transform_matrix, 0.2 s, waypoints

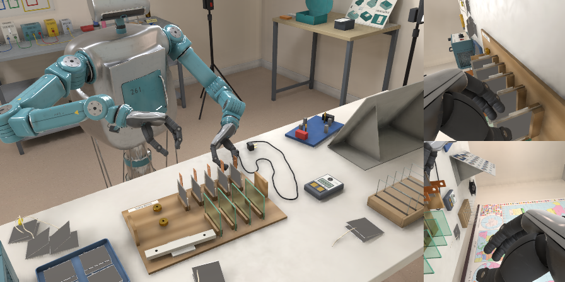R 558 -282 262, 72 -8 -69, 40 86 32, 22, tips 15 28 125, 24 65 126, 6 65 125. L 568 -37 78, 75 -33 -57, 40 92 0, 22, tips 15 -29 125, 24 -65 125, 6 -65 125. Base. Camera 1234 -867 785, -58 65 -50, 77 64 -6
right matrix: -0.567 0.402 0.719 0.558 0.507 0.858 -0.079 -0.282 -0.648 0.320 -0.691 0.262; gripper: 0.022; thumb: 0.015 0.028 0.125; index: 0.024 0.065 0.126; middle: 0.006 0.065 0.125
left matrix: -0.527 0.398 0.751 0.568 0.226 0.917 -0.328 -0.037 -0.819 -0.004 -0.574 0.078; gripper: 0.022; thumb: 0.015 -0.029 0.125; index: 0.024 -0.065 0.125; middle: 0.006 -0.065 0.125
base: 0.000 0.000 0.000

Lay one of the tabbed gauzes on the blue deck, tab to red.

left matrix: -0.527 0.398 0.751 0.569 0.226 0.917 -0.327 -0.038 -0.819 -0.003 -0.574 0.076; thumb: 0.015 -0.028 0.125; middle: 0.007 -0.065 0.125
